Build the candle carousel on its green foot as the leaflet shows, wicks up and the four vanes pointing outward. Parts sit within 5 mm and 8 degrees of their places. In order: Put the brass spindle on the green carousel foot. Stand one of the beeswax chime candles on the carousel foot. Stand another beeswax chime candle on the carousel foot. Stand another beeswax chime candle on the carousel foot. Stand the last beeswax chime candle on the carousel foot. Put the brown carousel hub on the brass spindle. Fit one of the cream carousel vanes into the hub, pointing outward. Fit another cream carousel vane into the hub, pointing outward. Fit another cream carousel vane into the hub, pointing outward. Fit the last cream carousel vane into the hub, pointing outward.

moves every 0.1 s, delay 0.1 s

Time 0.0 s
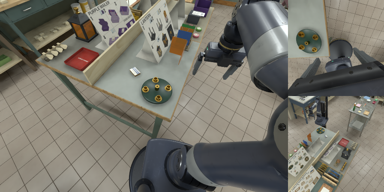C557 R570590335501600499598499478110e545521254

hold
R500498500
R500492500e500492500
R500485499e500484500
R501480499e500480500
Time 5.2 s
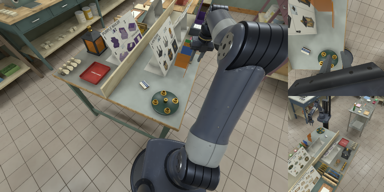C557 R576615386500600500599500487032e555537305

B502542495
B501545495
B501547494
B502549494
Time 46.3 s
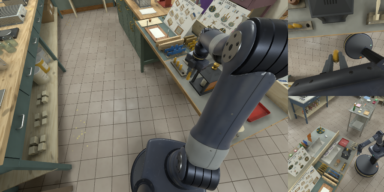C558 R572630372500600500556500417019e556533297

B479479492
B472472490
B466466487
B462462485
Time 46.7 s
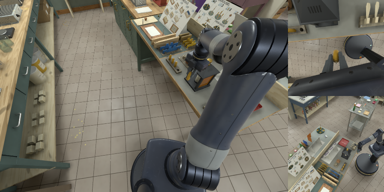C558 R572630372500600500556500417019e557533294

B459458484
B456455483
B453453482
B452453481
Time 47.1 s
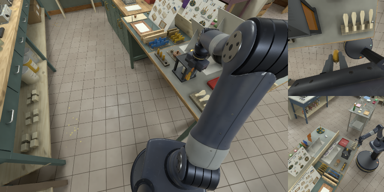C558 R571630372500600500556500417019e558533294

B454454482
B455455482
B458458484
B462462485
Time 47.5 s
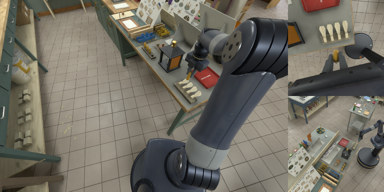C557 R571630372500600500556500417019e557533295

B468467487
B474473490
B480479492
B487487495
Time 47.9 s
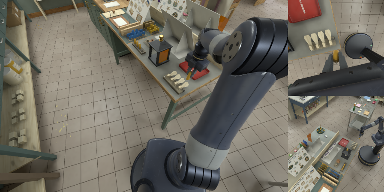C557 R571630372500600500556500417019e556533297

B494494498
B500497499
B505496500
B509492500
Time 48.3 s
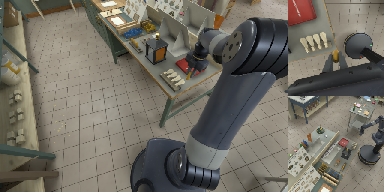C557 R572630372500600500556500417019e556533298

B513487500
B517483500
B521480500
B526477500
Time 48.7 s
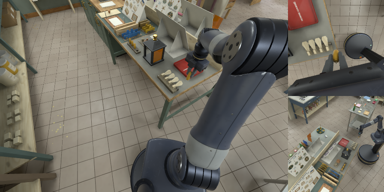C557 R571630372500600500556500417019e557533299

B529473500
B532470500
B535467499
B538464499
